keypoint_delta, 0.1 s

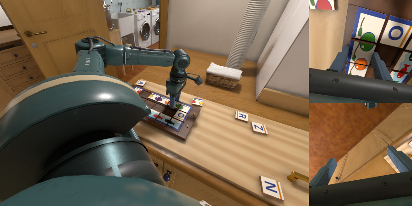R 371 146 -200, 0 100 0, -50 0 86, 110. L 95 419 485, 0 100 0, -51 0 -86, 49. Base. Head 60 41. Camera 1370, 0 66 75, 100 0 0

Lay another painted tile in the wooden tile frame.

R500500500 L500504502495499490505501507 B500500500 E499500
